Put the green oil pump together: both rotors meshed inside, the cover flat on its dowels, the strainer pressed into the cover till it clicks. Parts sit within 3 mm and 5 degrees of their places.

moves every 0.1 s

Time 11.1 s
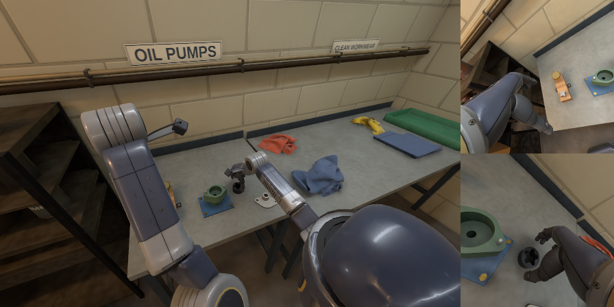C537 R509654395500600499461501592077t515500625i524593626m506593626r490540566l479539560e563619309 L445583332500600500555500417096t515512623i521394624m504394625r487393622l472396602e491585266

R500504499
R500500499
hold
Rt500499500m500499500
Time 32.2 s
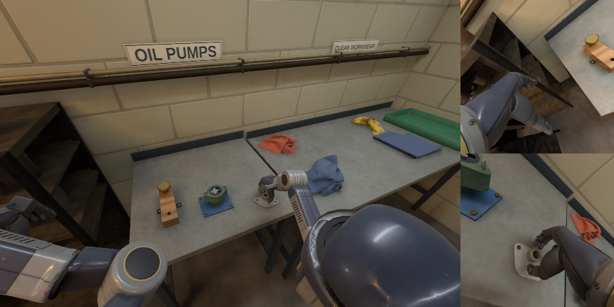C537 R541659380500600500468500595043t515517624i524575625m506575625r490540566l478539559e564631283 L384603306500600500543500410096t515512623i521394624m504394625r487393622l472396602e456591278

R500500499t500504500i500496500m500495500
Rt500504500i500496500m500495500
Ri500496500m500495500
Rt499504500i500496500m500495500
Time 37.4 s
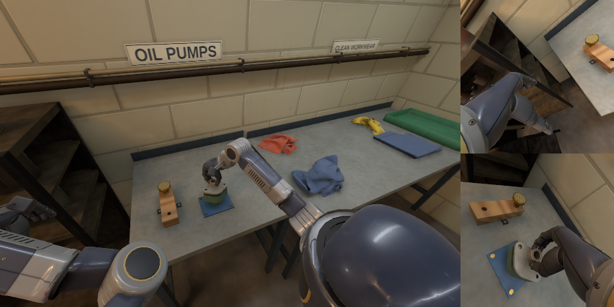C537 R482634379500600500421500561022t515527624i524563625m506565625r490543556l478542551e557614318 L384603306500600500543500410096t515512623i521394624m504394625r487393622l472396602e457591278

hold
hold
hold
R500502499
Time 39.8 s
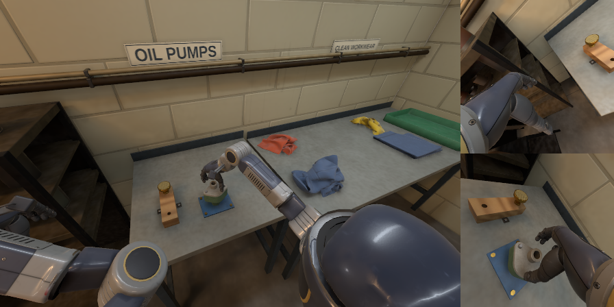C537 R482638379500600500421500561078t515500624i524593625m506593625r490541564l479539558e557615316 L384603306500600500543500410096t515512623i521394624m504394625r487393622l472396602e457591278

R499482498500501500500r500500502
R489477499r500499501l500500501
R471481500500502500500
R456488501500502500500
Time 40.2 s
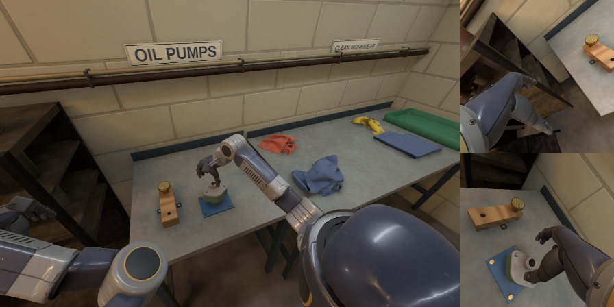C537 R475630379500600500422500563078t515500624i524593625m506593625r490540566l479539560e553611322 L384603306500600500543500410096t515512623i521394624m504394625r487393622l472396602e456591278

R449494502501502500500
R448499502501502500500e465484517
R448502501501502500500e464484514
R448503501501502501500e460485511
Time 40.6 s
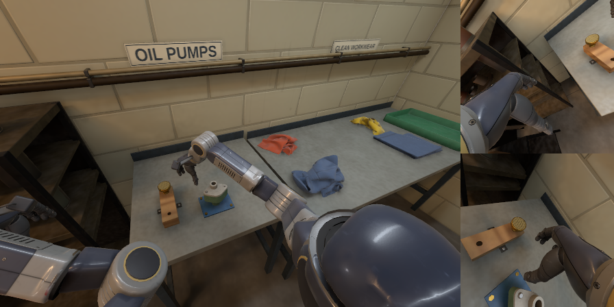C537 R453630380501600500424501565078t515500624i524593625m506593625r490540566l479539560e538604329 L384603306500600500543500410096t515512623i521394624m504394625r487393622l472396602e457591278

R448505502501502501500e458485507
R450509502500502500500
R454512501501502500500
R466515500501502501500
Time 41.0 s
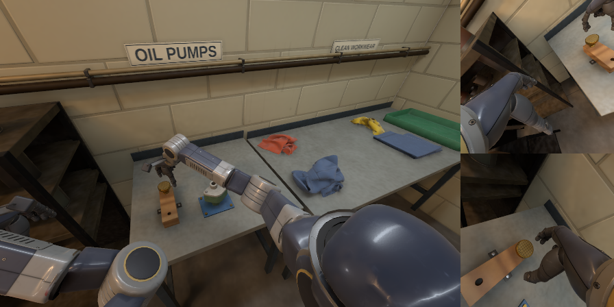C537 R431633382501600499426501567078t515500624i524593625m506593625r490540566l479539560e520598331 L384603306500600500543500410096t515512623i521394624m504394625r487393622l472396602e457591278

R483517500
R496515500501501501500
hold
hold
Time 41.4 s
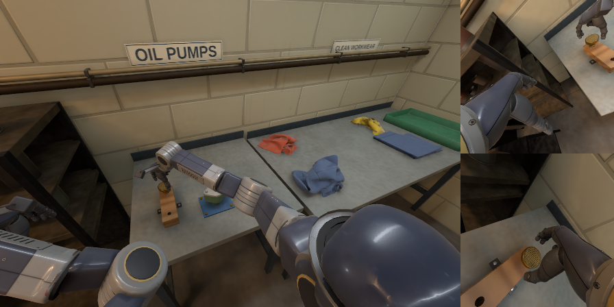C537 R426639382500600500427500568078t515500624i524593625m506593625r490540566l479539560e516599329 L384603306500600500543500410096t515512623i521394624m504394625r487393622l472396602e457591278

hold
R500500499
R500502499t500505500i500494500m500495500
R500507499
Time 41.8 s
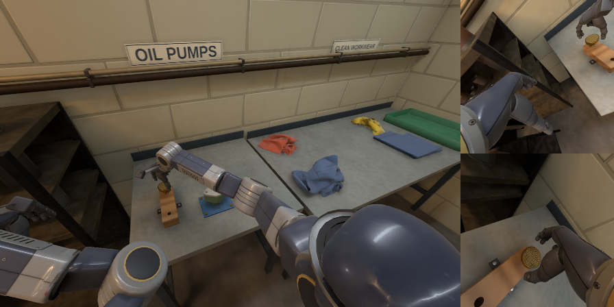C537 R426640382500600500427500568077t515501624i524592625m506593625r490540566l479539560e516599329 L384603306500600500543500410096t515512623i521394624m504394625r487393622l472396602e457591278

R501509499t500505500i500494500m500495500
R501509499t500505500i500494500m500495500
R501507499t500505500i500494500m500495500
Rt500505500i500494500m500495500
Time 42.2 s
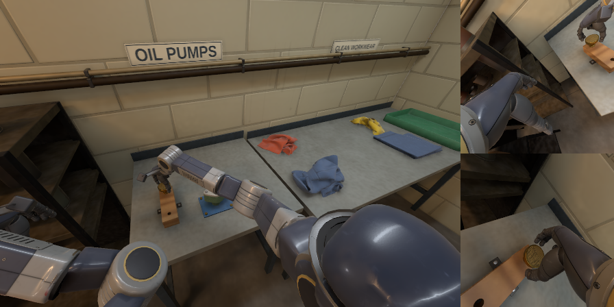C537 R427644382500600500427500568062t515507624i524583625m506586625r490540566l479539560e516600329 L384603306500600500543500410096t515512623i521394624m504394625r487393622l472396602e457591278

Rt500505500i500495500m500495500
Rt500505500i500495500m500495500
Rt500504500i500495500m500495500
Rt500504500i500495500m500495500
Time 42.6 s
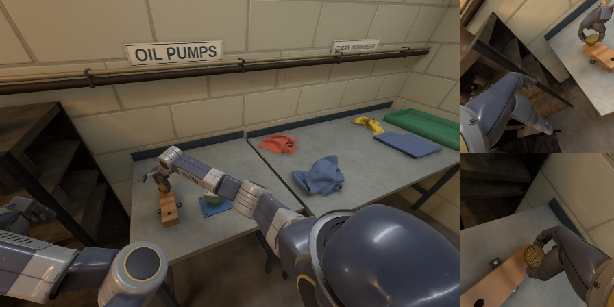C537 R427644382500600500427500568051t515512624i524577625m506580625r490540566l479539560e516600329 L384603306500600500543500410096t515512623i521394624m504394625r487393622l472396602e457591278

Rt500499500i500495500m500495500
Ri500501500m500495500
Rt500502500i500499500m501500500
Rt501518498i499494499m500495498r500500499l500500499
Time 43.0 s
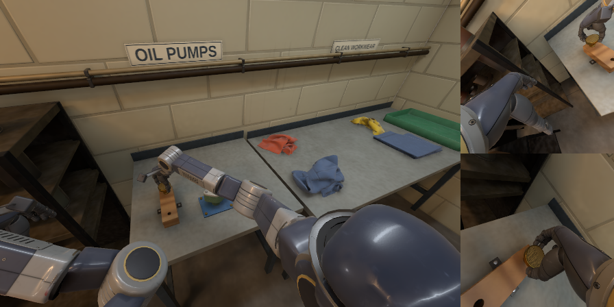C537 R426644382500600500427500568050t515511624i524576625m506576626r490540566l479539560e516600328 L384603306500600500543500410096t515512623i521394624m504394625r487393622l472396602e457591278

Rt502534493i498485497m500488496r500500497l500500497
Rt503541488i498480495m499482494l501500497
Rm499481494r500500497
R500493498t504540487i498477494m500479493r500500497l501501498
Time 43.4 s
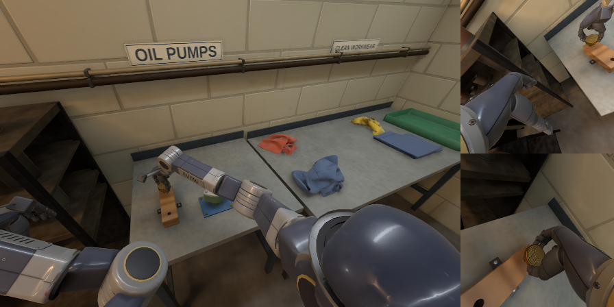C537 R427644382500600500427500568045t515516624i524576625m506576625r490540563l479539557e516600329 L384603306500600500543500410096t515512623i521394624m504394625r487393622l472396602e457591278

R500483498m500479493l501500498
R506474499r500500497l500500498
R515468498r500500497l500500498e512491509
R526466498
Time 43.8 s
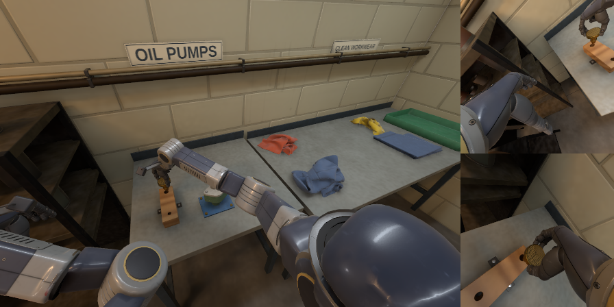C537 R429634382500600500427499569045t515516624i525575625m506576625r491540559l479540554e519598331 L384603306500600500543500410096t515512623i521394624m504394625r487393622l472396602e457591278

R537471497r499501498l500501498
R543476496
R545477497
R545478497r500501499l500501498
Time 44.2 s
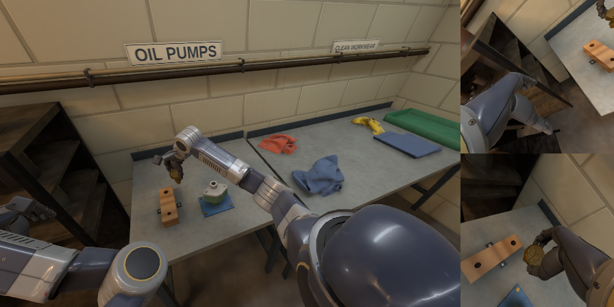C537 R447622381499600501427499569045t515516624i525575625m506576625r490541558l478541552e532600332 L384603306500600500543500410096t515512623i521394624m504394625r487393622l472396602e457591278

R546482496
R547486496e532504496
R549489497r500501499e533504494
R547494496
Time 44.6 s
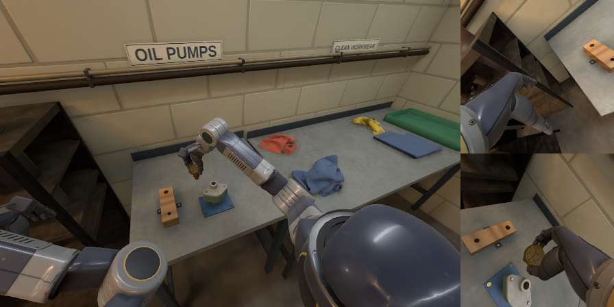C537 R467616380499600501427499569045t515516624i525575625m506576625r490542557l478541551e547603330 L384603306500600500543500410096t515512623i521394624m504394625r487393622l472396602e457591278

R544499496
R533505497
R516512498
R504512498
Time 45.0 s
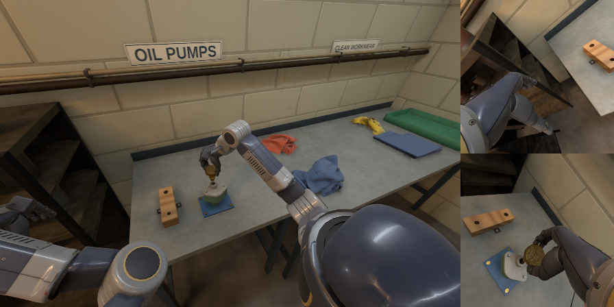C537 R481618379499600501427499568045t515516624i525575625m506576625r490542556l478541551e555608324 L384603306500600500543500410096t515512623i521394624m504394625r487393622l472396602e456591278

R500505499
hold
hold
hold
R500502498
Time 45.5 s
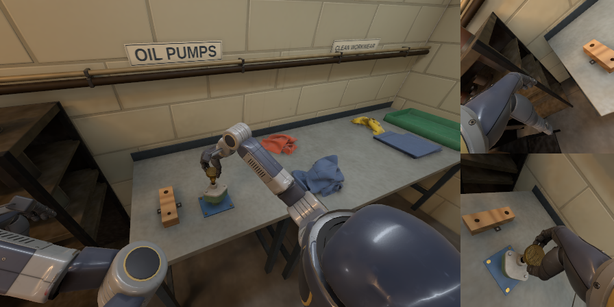C537 R481620379500600500427500568045t515516624i525575625m506576625r490542556l478541551e556608323 L384603306500600500543500410096t515512623i521394624m504394625r487393622l472396602e457591278

R500505498499500501500
R500505498
R500503498
R500503498
